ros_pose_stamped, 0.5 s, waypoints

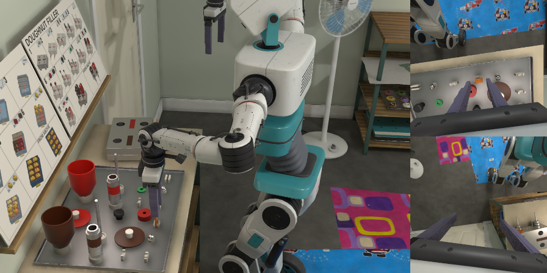R 381 -336 297, 0 0 -100, 0 100 0, 128. L 267 456 78, 0 0 -100, -29 96 0, 46. Base. Camera -351 1618 1128, 31 -79 -52, -93 -37 1
right_pose: {position: {x: 0.3815, y: -0.3357, z: 0.2973}, orientation: {x: 0.000, y: -1.000, z: 0.000, w: 0.000}}
right_gripper: {position: 0.1280}
left_pose: {position: {x: 0.2674, y: 0.4562, z: 0.0777}, orientation: {x: 0.148, y: -0.989, z: 0.001, w: 0.001}}
left_gripper: {position: 0.0459}
base: {forward: 0.0000, left: 0.0000, turn_left: 0.000}

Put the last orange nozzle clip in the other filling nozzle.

right_pose: {position: {x: 0.3812, y: -0.3357, z: 0.2977}, orientation: {x: 0.000, y: -1.000, z: 0.000, w: 0.000}}
left_pose: {position: {x: 0.2685, y: 0.4558, z: 0.0536}, orientation: {x: 0.147, y: -0.989, z: 0.000, w: 0.001}}
